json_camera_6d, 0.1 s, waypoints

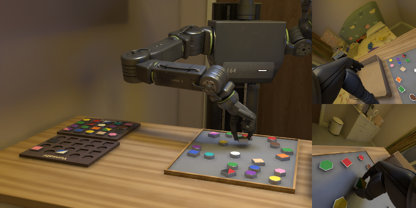R 262 99 1241, -1 97 22, 100 -1 8, 14, tips 12 21 105, 13 58 105, 5 37 56, -9 34 50, -18 34 45. L 423 -215 1125, -1 97 23, -5 -23 97, 81, tips 13 10 103, 18 -89 104, 3 -90 105, -11 -90 102, -24 -88 86. Base. Camera 415, 1 -97 -23
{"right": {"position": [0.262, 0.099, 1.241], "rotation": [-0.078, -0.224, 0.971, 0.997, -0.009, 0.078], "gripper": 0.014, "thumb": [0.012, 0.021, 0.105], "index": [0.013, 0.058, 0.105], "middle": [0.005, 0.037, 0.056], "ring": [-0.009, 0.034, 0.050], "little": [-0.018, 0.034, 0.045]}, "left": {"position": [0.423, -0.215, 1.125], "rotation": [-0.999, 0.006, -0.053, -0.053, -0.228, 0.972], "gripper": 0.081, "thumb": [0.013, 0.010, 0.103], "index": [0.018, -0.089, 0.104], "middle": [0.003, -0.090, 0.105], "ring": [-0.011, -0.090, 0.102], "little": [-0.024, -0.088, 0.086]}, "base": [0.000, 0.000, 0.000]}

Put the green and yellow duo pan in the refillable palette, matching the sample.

{"right": {"position": [0.189, 0.082, 1.238], "rotation": [0.231, -0.216, 0.949, 0.973, 0.060, -0.223], "gripper": 0.000, "thumb": [0.013, 0.028, 0.104], "index": [0.014, 0.051, 0.104], "middle": [0.005, 0.037, 0.056], "ring": [-0.009, 0.034, 0.050], "little": [-0.018, 0.034, 0.045]}, "left": {"position": [0.422, -0.216, 1.125], "rotation": [-0.999, 0.006, -0.053, -0.053, -0.227, 0.972], "gripper": 0.081, "thumb": [0.013, 0.010, 0.103], "index": [0.018, -0.089, 0.104], "middle": [0.003, -0.090, 0.105], "ring": [-0.011, -0.090, 0.102], "little": [-0.024, -0.088, 0.086]}, "base": [0.000, 0.000, 0.000]}
